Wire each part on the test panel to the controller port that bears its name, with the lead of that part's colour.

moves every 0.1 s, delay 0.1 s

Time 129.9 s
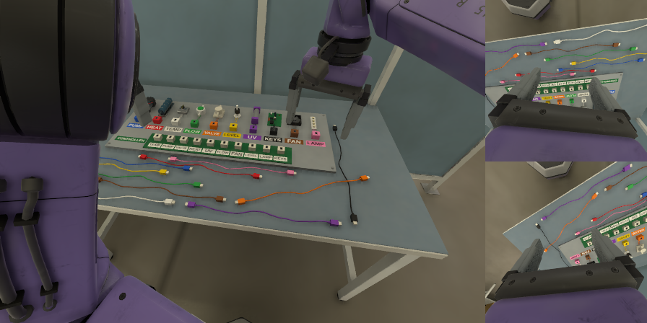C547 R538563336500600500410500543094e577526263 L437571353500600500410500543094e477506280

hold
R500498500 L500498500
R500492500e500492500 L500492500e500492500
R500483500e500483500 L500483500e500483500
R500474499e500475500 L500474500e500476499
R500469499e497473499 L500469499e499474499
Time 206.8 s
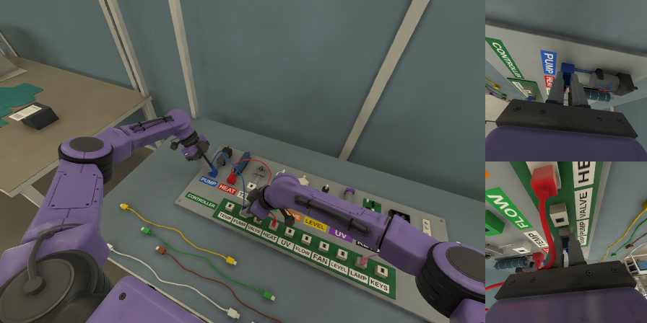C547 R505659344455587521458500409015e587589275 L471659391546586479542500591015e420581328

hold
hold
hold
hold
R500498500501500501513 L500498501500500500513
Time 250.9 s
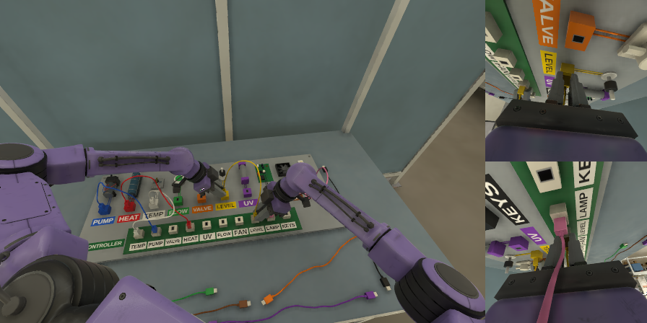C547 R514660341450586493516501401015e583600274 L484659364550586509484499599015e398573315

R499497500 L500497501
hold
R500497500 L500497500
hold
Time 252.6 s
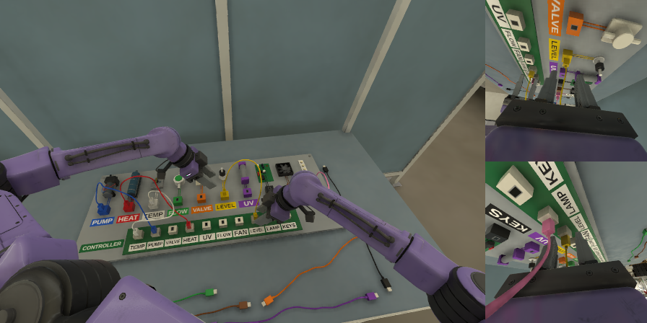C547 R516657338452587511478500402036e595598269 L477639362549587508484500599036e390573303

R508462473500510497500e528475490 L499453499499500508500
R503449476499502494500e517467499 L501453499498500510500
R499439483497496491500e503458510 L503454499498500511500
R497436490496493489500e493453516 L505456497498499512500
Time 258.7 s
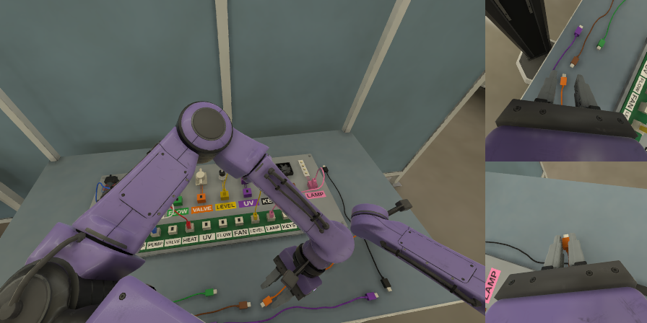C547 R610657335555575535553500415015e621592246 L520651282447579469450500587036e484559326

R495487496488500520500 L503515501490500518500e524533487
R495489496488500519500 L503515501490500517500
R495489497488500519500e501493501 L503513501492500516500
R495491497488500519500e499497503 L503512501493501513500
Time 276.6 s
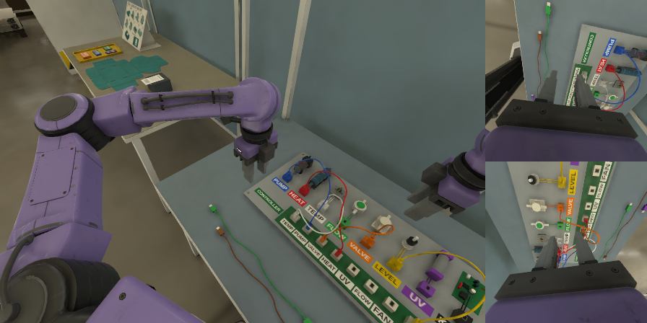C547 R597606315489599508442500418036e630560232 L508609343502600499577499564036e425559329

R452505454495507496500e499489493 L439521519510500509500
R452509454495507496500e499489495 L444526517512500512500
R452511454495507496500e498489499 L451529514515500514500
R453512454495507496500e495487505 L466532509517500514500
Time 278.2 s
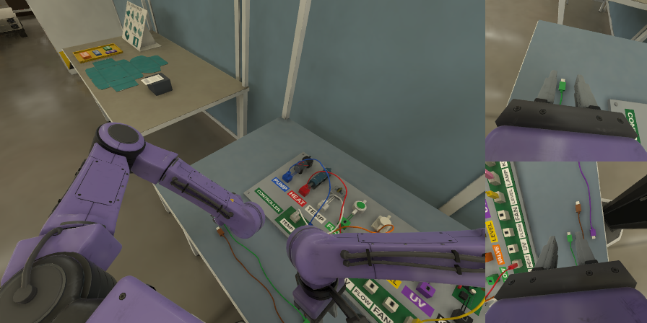C547 R547642268527591468423500436036e604555265 L477656351447557563577500564036e438578334

R499512500 L500508499
R500503500500500500500
hold
hold
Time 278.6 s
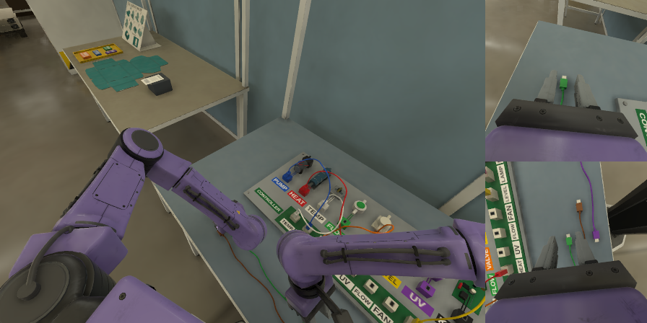C547 R546648269531588464424500435036e601560269 L477660351444550566577500564036e444581334

hold
hold
L498507502500500501490
L496514503
L495517504
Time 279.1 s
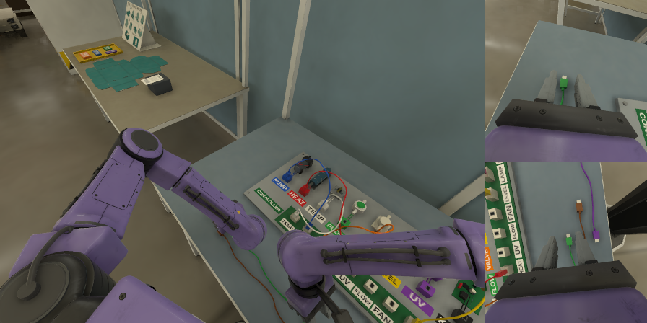C547 R547648269531588464424500435036e601560269 L477661351444550566577500564032e444581334

L496515503
L498511501
L500508500
hold
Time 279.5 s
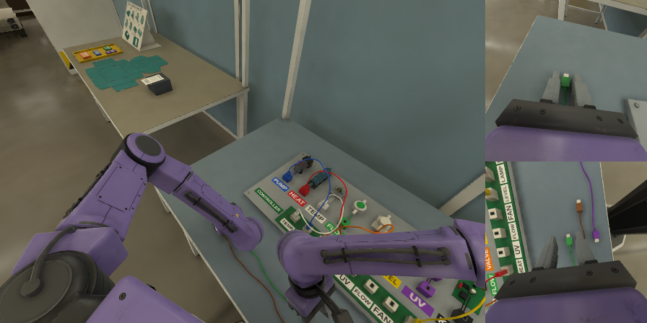C547 R547648269531588464424500435036e601560269 L475666352444550566576500564026e445585334

hold
hold
L500501500499500500474
hold
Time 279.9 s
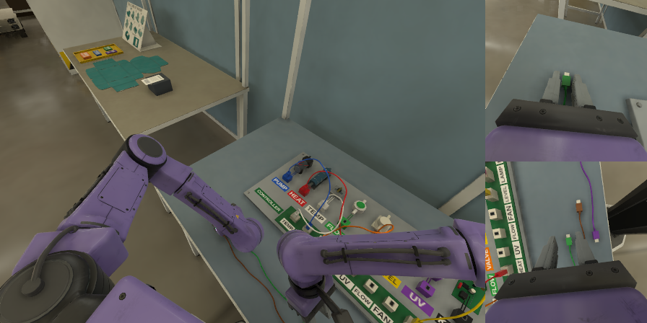C547 R547648269531588464424500435036e601560269 L475667352444549567576500564026e445585334

hold
R499499500
L500500499499500499500
L502495498495500496500e486498499
R500501500499500499500 L504488496490499492500
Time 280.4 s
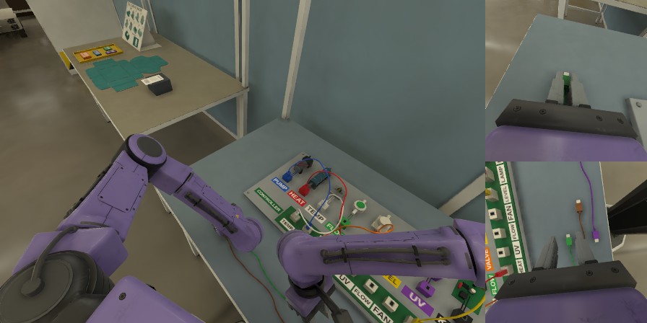C547 R546648269530588464424500435036e601560269 L475667352444550566577500564015e445585334

R499504501496500497500 L505480494487500489500
R499507501492500493500 L506478493484500487500
R498511502488500490500 L506479493483500486500
R498513503485500488500 L505482494482500485500
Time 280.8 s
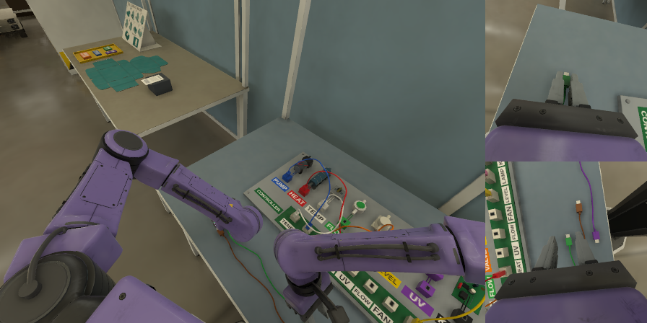C547 R546650269534585460424500435036e597560272 L477661350451565558577500564015e434581333

R498515503484500487500e462518519 L505485495483500485500e462493487
R498515503484500487500 L504487495483500486500
R497515503485500488500 L504489495482500486500
R497514503486500488500 L504490495482500486500
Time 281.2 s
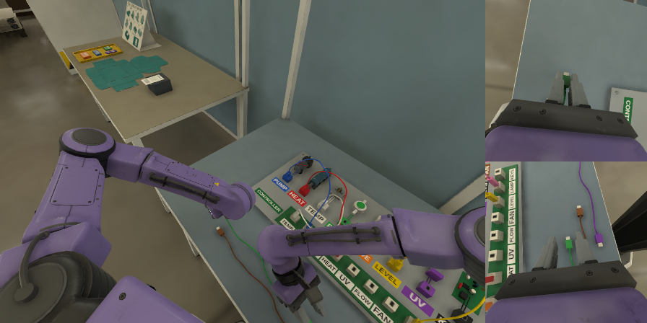C547 R546655270546570445424500436036e584566278 L479656348465584541576500564015e421577329

R497512502487500490500 L504490496482500485500
R498509502490500492500e474521505 L504491496483500485500
R499506501494500495500e487517502 L504491496483500486500
L504492495483500487500
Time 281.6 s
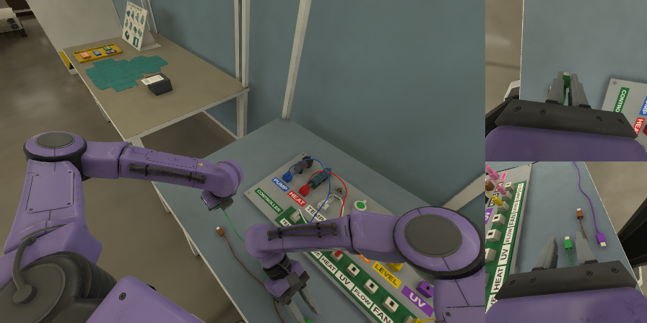C547 R545659271554553435423499436036e571573281 L480652346482596521577500564015e411575323

L503492496485499488500
L503494497488499490500
L501496498493500493500
hold
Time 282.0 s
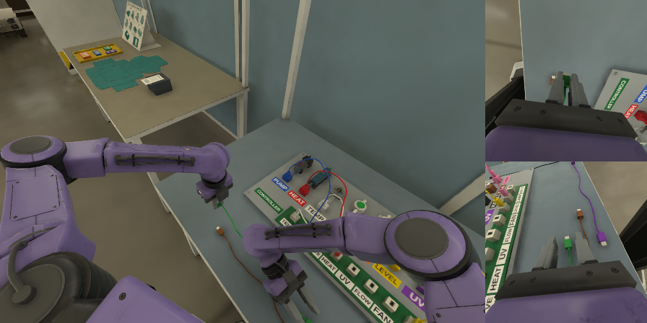C547 R544660271555550434423500436036e570575281 L481649345497600503576500565015e405574319

hold
L501500500
hold
hold
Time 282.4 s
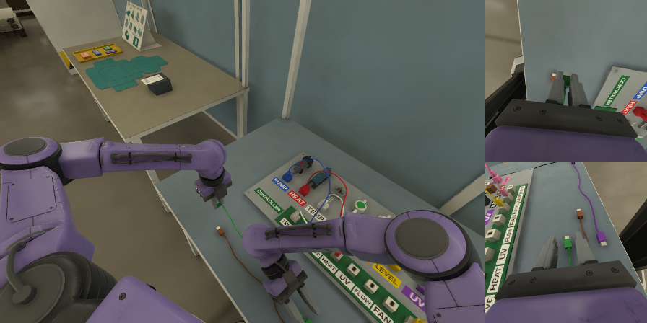C547 R544660271555550434423500436036e570575281 L482648345500600500577500564015e404574318

hold
R503507497500497500490
R506514493500495499500
R506518492500494499500
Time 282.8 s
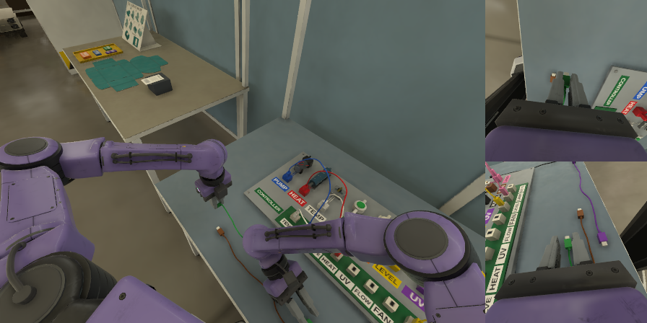C547 R545661271557550435425500434026e570575281 L482649345500600500576500564015e404574319

R505516494500496500500
R502512497500497500500
R501508499500499500500
hold
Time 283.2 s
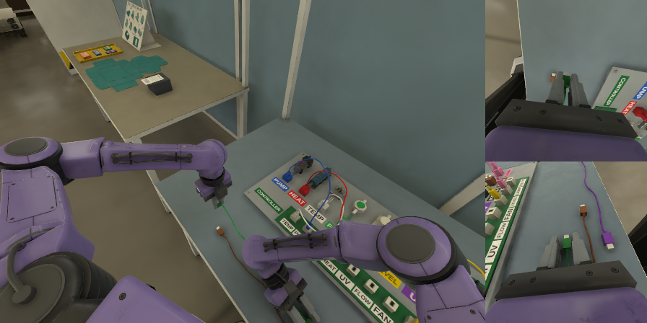C547 R547666269560550438428500431026e569579281 L482649345500600500576500564015e404574319

hold
R500501500500500500474
hold
L500500500
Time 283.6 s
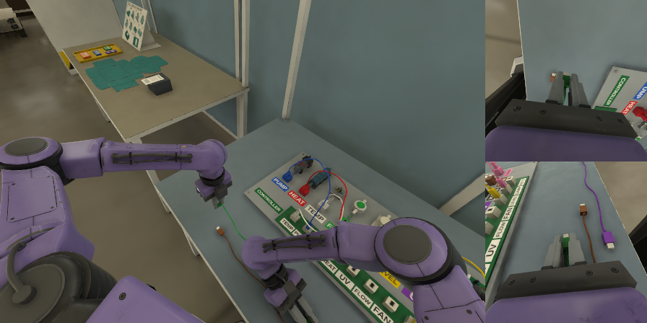C547 R547667269561549438428500430015e568580281 L482649345500600500576500564015e404574319

hold
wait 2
R499493503505500505500e514492499 L500491500
R496484505510500509500e527480497 L500481500
R494473507514500513500e535471496 L501470500
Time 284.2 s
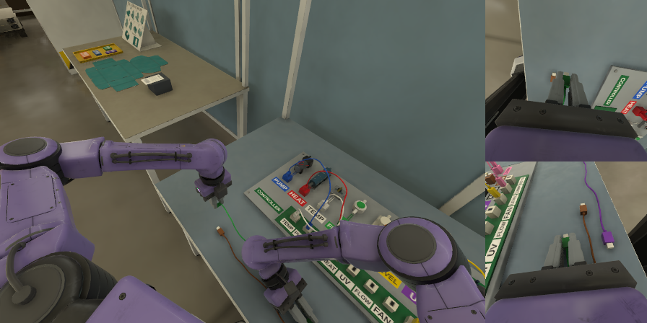C547 R546666269559553439428500430015e569580281 L482647345500600500576499564015e404574318

R492469508515500515500e537468492 L500465500e498495499
R491467510516500516500e538469489 L499463504499498500500e497493496
R490466512516500516500e537472486 L497463509497496498500
R489467516516499516500e533476485 L495466515496494496500
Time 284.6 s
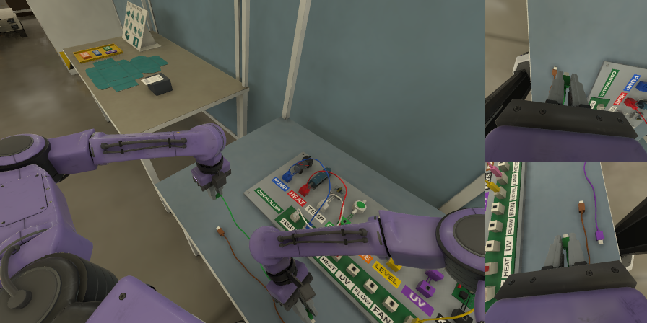C547 R543655272547574452428500430015e583569279 L481635346501600500576499565015e403571317

R487468521515497517500e529482485 L493469520495492494500
R485468526514496517500e527486485 L492473524495491493500
R483469530513495518500e524492486 L491477526495490492500
R482469534513494518500e520498488 L491480526495490492500
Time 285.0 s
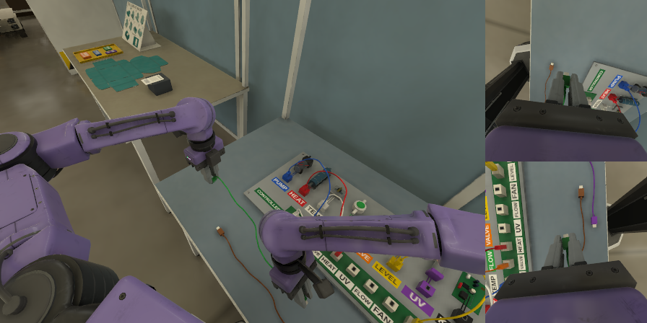C547 R538643280530590468431498428015e594561274 L479624353509599494569498573015e401569316

R481470537513493518500e517502490 L491482526495490492500
R480470539513492518500e514506492 L491483526495490492500
R479471541512491518500e510509495 L491485526495489492500
R478471543512491518500e507512497 L491486526495490492500
